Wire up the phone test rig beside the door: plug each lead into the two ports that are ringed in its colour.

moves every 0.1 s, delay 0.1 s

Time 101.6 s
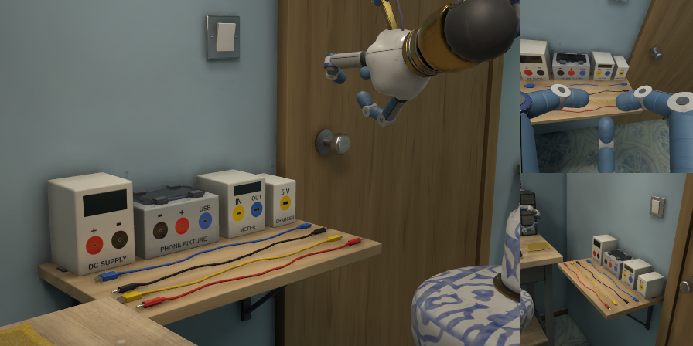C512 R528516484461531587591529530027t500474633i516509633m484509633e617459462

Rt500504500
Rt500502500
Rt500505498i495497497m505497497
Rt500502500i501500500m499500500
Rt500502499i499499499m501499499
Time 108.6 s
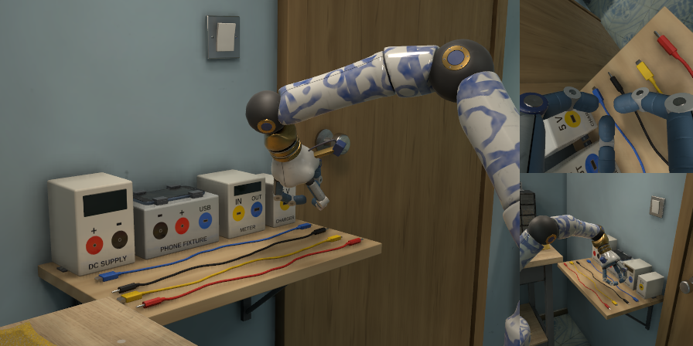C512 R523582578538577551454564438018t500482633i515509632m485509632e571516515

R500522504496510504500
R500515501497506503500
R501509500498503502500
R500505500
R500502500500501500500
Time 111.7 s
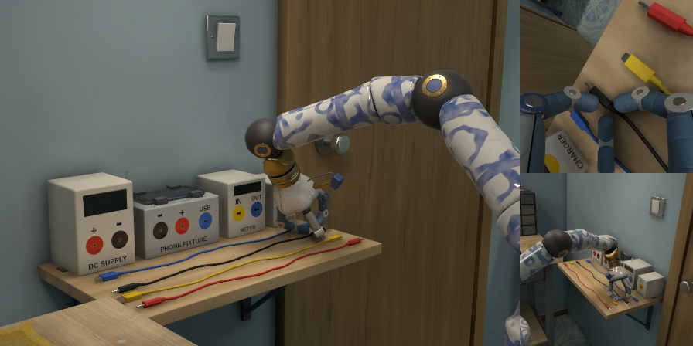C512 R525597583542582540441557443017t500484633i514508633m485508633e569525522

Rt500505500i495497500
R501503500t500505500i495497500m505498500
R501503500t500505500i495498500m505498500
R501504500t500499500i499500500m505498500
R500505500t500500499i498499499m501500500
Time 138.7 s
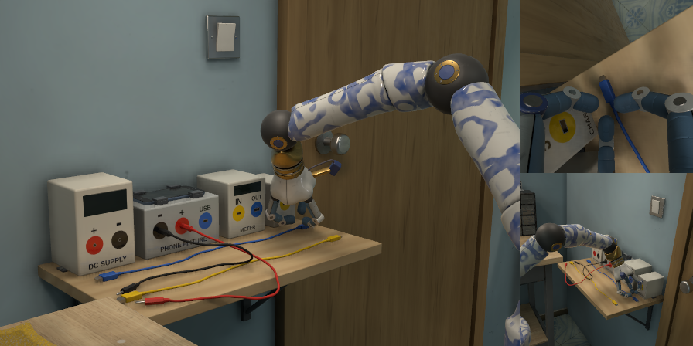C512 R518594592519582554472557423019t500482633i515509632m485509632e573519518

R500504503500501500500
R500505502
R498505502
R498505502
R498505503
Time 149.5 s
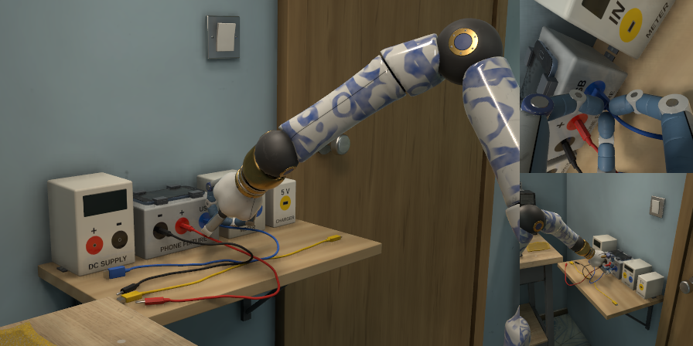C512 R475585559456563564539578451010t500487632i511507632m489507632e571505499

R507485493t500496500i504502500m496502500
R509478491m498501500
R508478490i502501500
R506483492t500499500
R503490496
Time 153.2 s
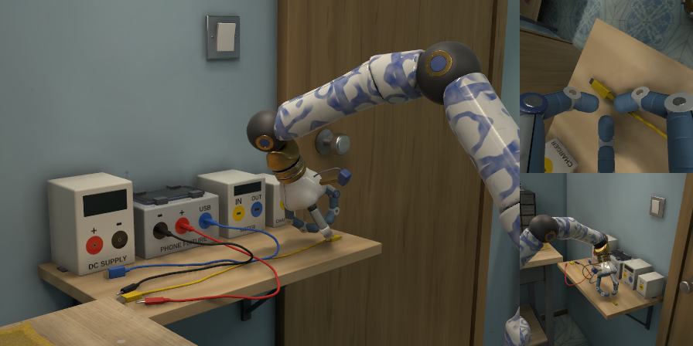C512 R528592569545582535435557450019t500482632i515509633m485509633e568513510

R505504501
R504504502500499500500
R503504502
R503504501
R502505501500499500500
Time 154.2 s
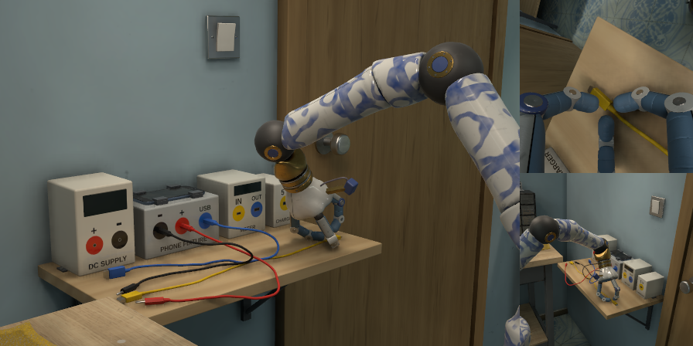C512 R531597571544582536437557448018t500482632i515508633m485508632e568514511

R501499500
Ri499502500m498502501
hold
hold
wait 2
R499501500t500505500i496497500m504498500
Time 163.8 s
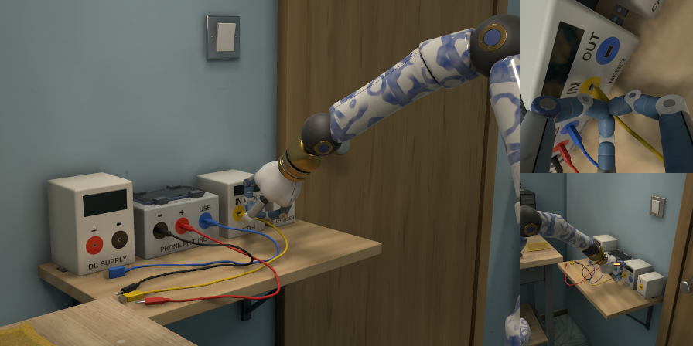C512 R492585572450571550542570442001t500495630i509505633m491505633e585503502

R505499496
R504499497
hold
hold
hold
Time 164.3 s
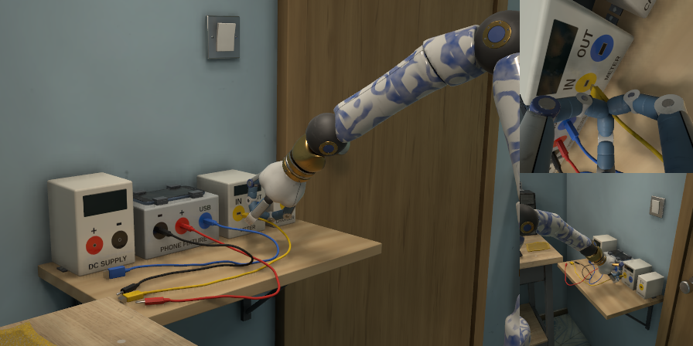C512 R493585570450571550542570442001t500494631i509504633m491504633e586502500

R499500500500500503500
R498500501500500505500
R496500502500500505500
R496501504
R496501505500500501500
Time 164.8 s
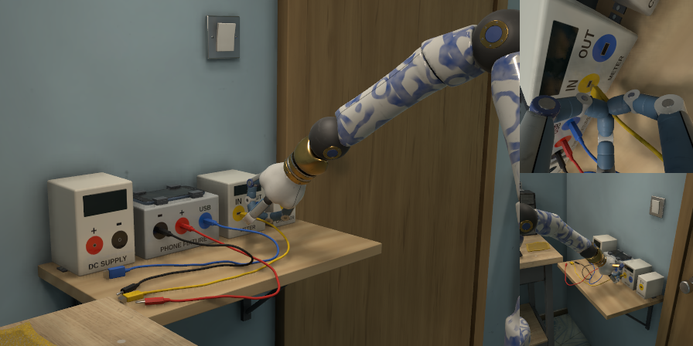C512 R492585571446568550537573442001t500494631i509504633m491504633e584502500

R496501505
R495500505
R494501507
R494501508
R493501507
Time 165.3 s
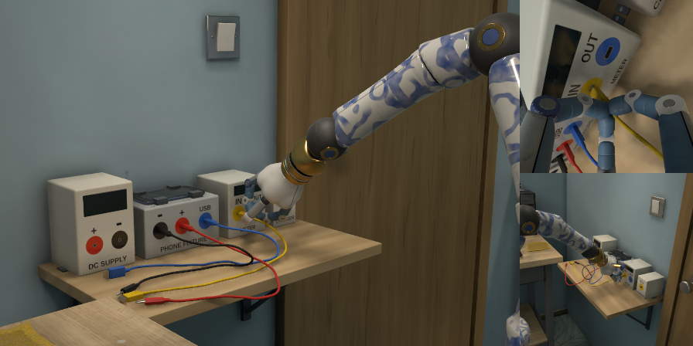C512 R491586572446568550537573442001t500496630i509506632m491506632e584503502

hold
R494502506
hold
hold
R494502506498500503500
R494502506496500506500
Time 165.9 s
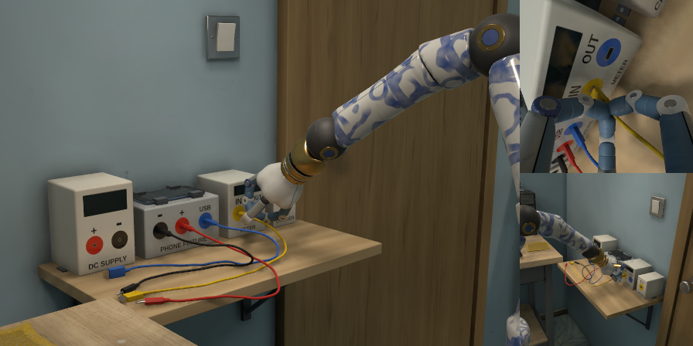C512 R491586573446567550537573442001t500496629i509506632m491506632e584503502

R494502507494500506500
R494502506495500506500
R494502507497500504500
hold
hold
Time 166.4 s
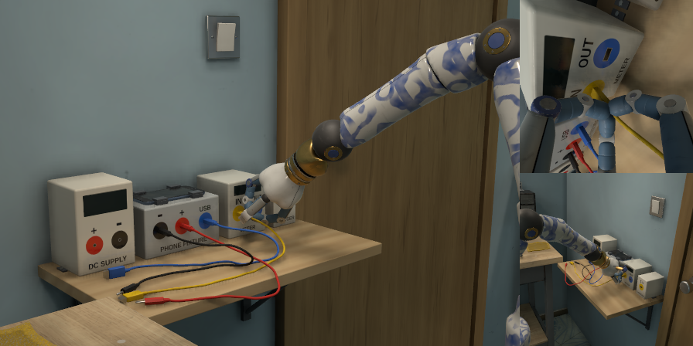C512 R490586573440566545530571437001t500496629i509506632m491506632e588505506

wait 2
R495501504
R496501503t500501500i491494495m508495495
R497501502t500496502i497498499m502498499
R498501501t500490503i503501500m497501500
R499500500t500492503i502501501m498500501
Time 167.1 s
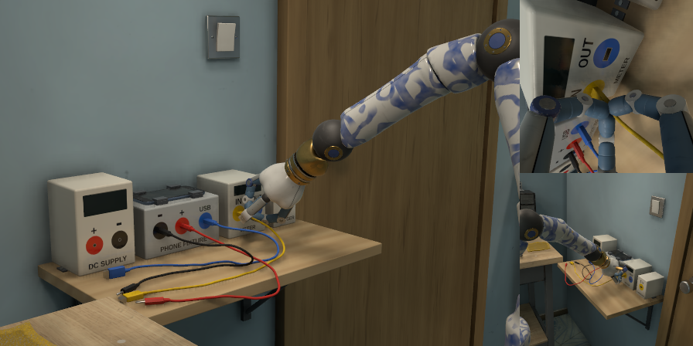C512 R490586573440566545530571437003t500493630i509506632m491506632e588505506

R501498498t500488503i506503501m494503501
R504493496t500495501i504502501
R507485492t500496500i504502500m495503501
R509479490m498501500
R508478490
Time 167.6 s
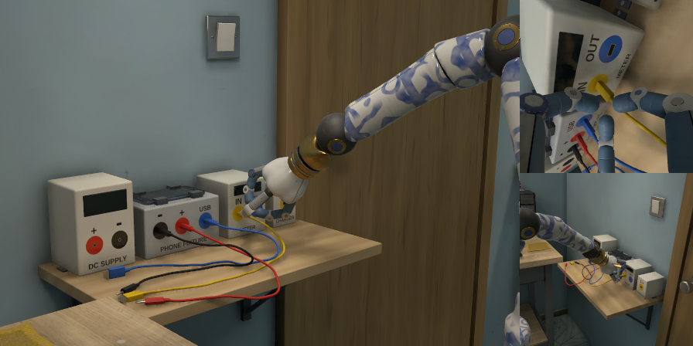C512 R493580570440566545530571437018t500483633i515508633m485509633e593503503

R506482493
R503491496
hold
R500500500
hold
R500500500499500500500
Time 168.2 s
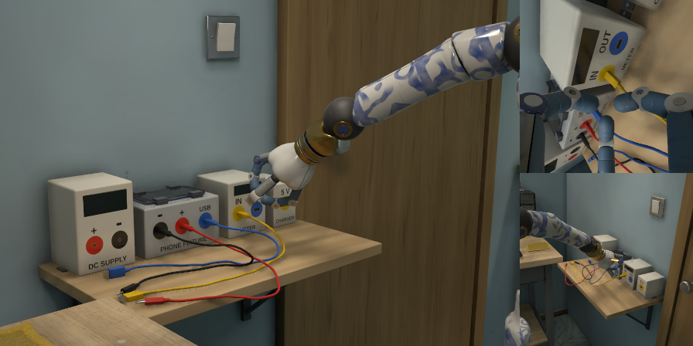C512 R494575568440566545530571437019t500482633i515509633m485509633e597502501

R500500497497501502500
R500499493494503505500
R499498486488506509500
R497498480483509512500
R494498476479512514500
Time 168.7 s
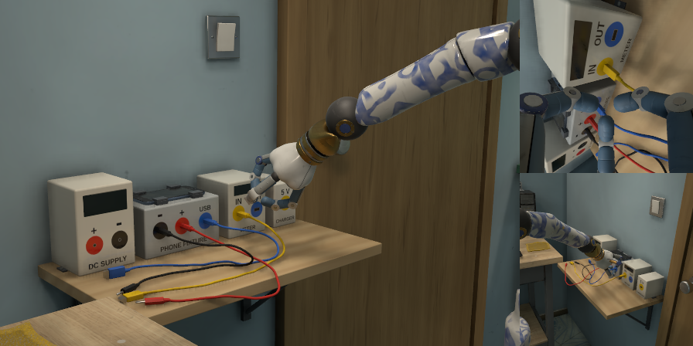C512 R494575564436565541519565426019t500482633i515509633m485509633e600502501

R491498472475513516500
R489499472473513516500
R487500474472512515500
R484500474471512513500
R484500475470512511500
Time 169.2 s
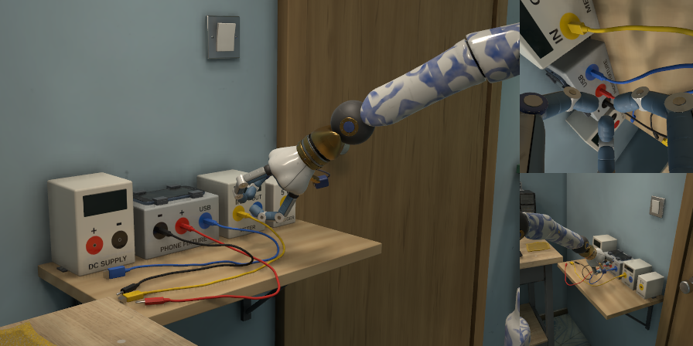C512 R488574549426562527486525404019t500482633i515509633m485509633e603503502

R483500474470512509500
R483500475469512508500
R482500475469512506500
R483500476469511504500
R482501475468511502500
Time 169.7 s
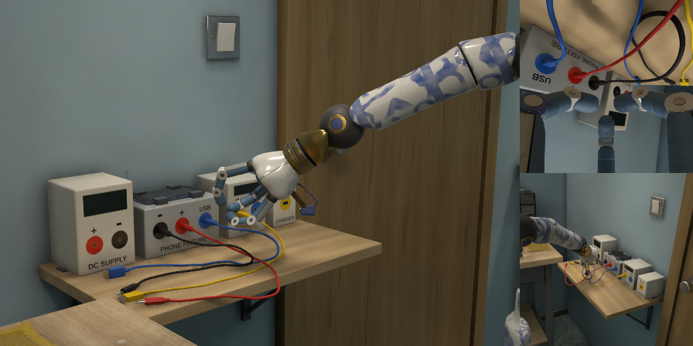C512 R478574536421560510464468413019t500482633i515509633m485509633e600507508

R482501476468511501500
R482500475468512500500
R483500475468512498500
R483500476469512496500
R482500476469512495500
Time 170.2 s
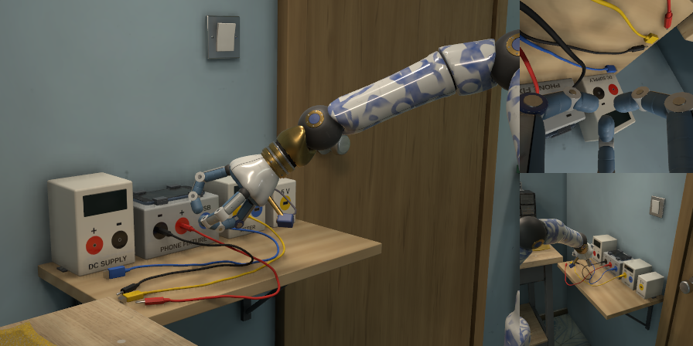C512 R469575522421561491449427455019t500482633i515509633m485509633e593509512

R482501475470512492500
R482501476472512489500
R482502476474513486500
R483504477475514483500
R484507479478515480500
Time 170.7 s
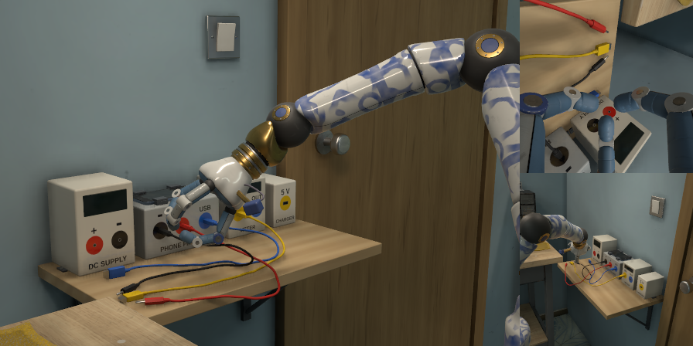C512 R459576509429566476430429509019t500482633i515509633m485509633e578508507

R485511481481516478500
R488517485485515479500
R492521490489514482500
R496522494492511486500
R498521497495507491500
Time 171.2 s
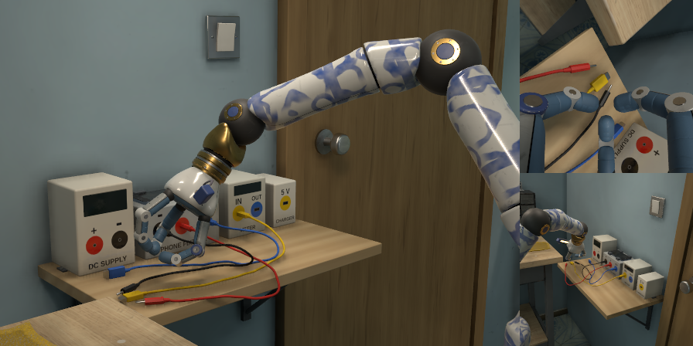C512 R453585500448580470419465546019t500482633i515509633m485509633e561510501

R499516499498503495500
R500511500
hold
R500501501
hold
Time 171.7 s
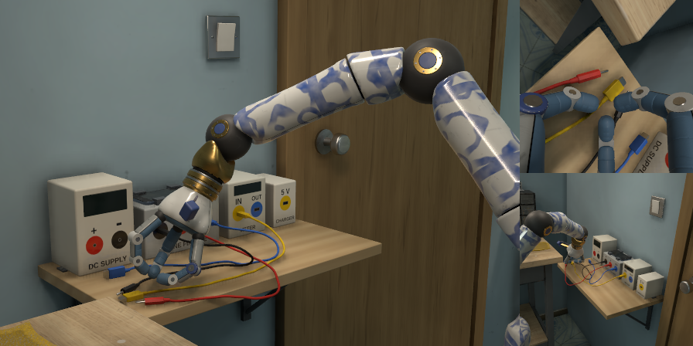C512 R453591500452582469419471551019t500482633i515509633m485509633e558512502

hold
R498503501
R495506502
R495509501
R496509500499500501500
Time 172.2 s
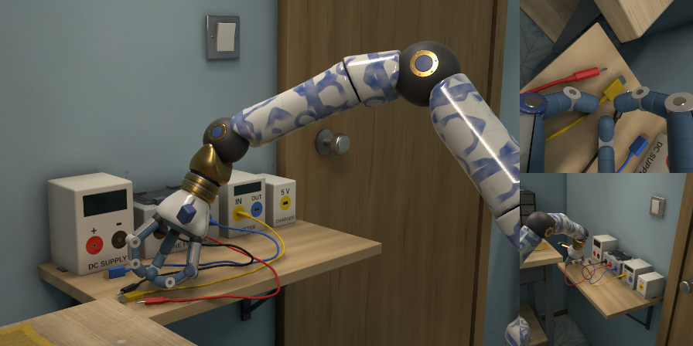C512 R451593501452582469419471551019t500482633i515509633m485509633e557514503

R496507498
R495505497
R495502496
R496500497
hold
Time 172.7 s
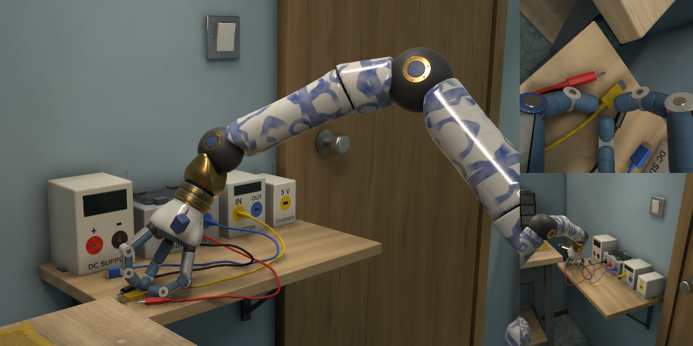C512 R449596499451582469419471551019t500482633i515509633m485509633e555516503

hold
hold
hold
R500500500
hold
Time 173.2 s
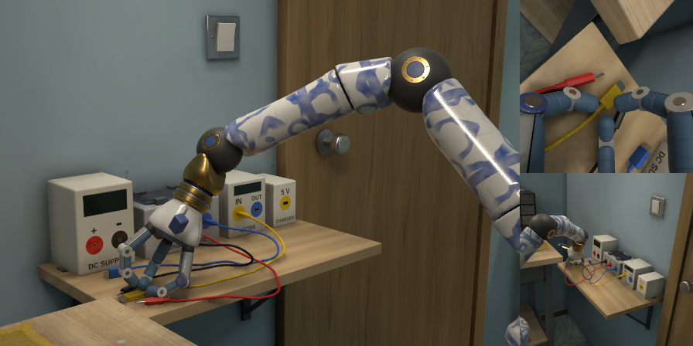C512 R449596499451582469419471551019t500482633i515509633m485509633e555516503

R500502500
R500503500
R500505500
R500505499
R500500500
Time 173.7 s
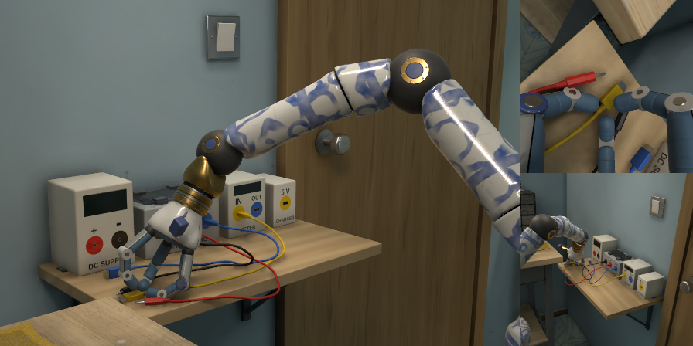C512 R449597499451582469419471551018t500483632i515509633m485509632e554516503

hold
hold
hold
hold
hold
Rt500503500i497499500m502499500
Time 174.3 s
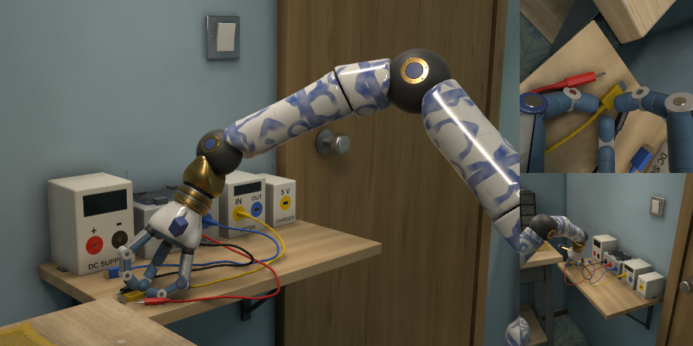C512 R449597499451582469419471551019t500483632i515509633m485509632e554516503

R500502499t500505500i495498500m504498500
Rt500505500
R500503500t500504500i496497500m504497500
R500504500t500504500i496497500m504497500
R500504500t500504501i496497500
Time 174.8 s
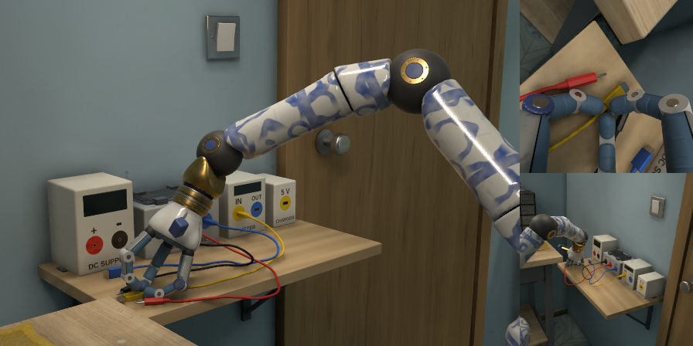C512 R449597499451582469419471551006t500489632i510506633m490507632e554516503

Rt500504500i495497499m503497500
Rt500500499i498499498m501498499
R499504500t500502497i495498496m503497497
Rm504497496
R499502500i497498498
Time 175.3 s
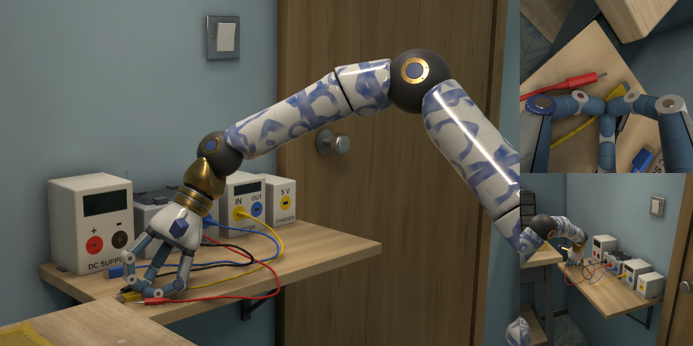C512 R449597499451582469419471551002t500490632i506504631m492506632e554516503

R499500500500500500500t500503499i497498499
R499498500
R500497500
R500496500t500502499i499499500m503497498
R500495500
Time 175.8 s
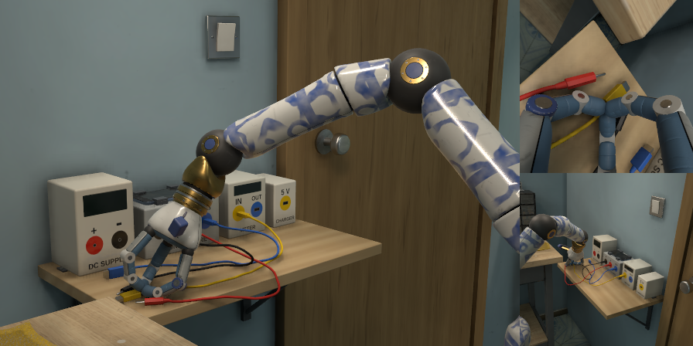C512 R449596499451582469419471551001t500491632i506503631m492506632e554516503

R500493500
R500491500i498499499
R500489500
R500489500
hold
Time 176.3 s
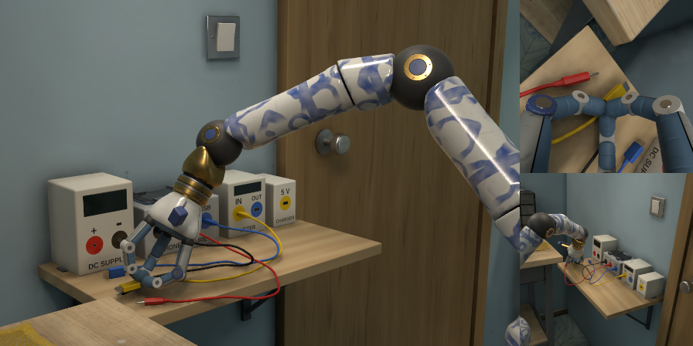C512 R449592499451582469419471551001t500490633i506503631m492506632e555514502

R500498500
hold
hold
R501494502t500503498i497499499m504497497
R502488504500501501500t500505497i495497497m507495495
R504481508499503502500
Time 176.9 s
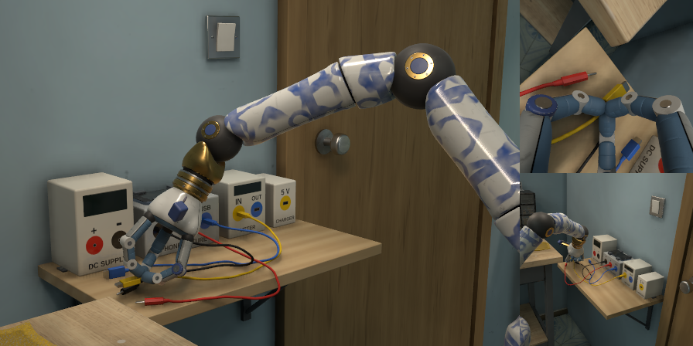C512 R449590500451582469419471551001t500490633i505503631m492506633e556513501

R507477512498505504500
R510475517496509506500t500506496i495497496
R512476521496511508500
R515481525496513509500
R517487527496515509500
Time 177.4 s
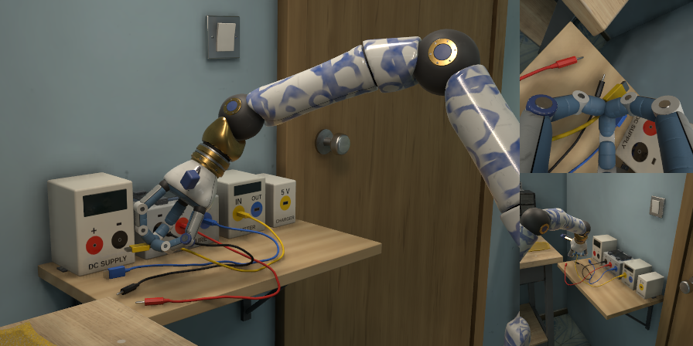C512 R453577508439574473431466564001t500491633i505503631m492506633e568507501

R520492530497516508500
R522495531498516507500
R525496532499517505500
R528498532499518503500
R529499531499518501500
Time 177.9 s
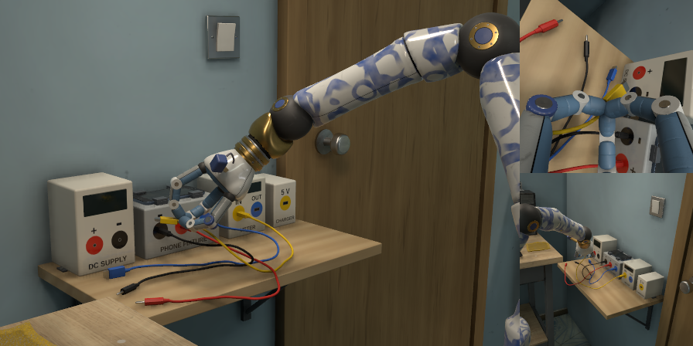C512 R465573525424565491458462582001t500491633i505503631m492506633e582501498

R530500531500519500500m508495494
R531500530500519500500
R532500529500519500500t500507495i494496495m509494493
R533501529500519499500i493496494m510493492
R533501528501519499500t500508495i492495494
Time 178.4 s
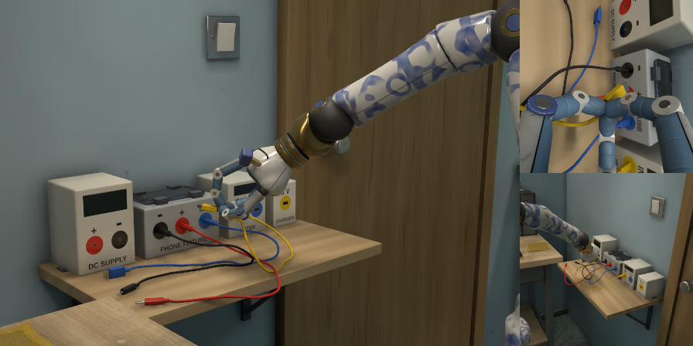C512 R482573541425564517488462592001t500491633i505503631m492506633e589496488

R532500528500519499500
R532500528499518498500
R530501527498518496500t500507495i493496495m510494493
R530501527498518495500t500508495i492495494m511493492
R529500527497517494500t500507495i493496495m510493493
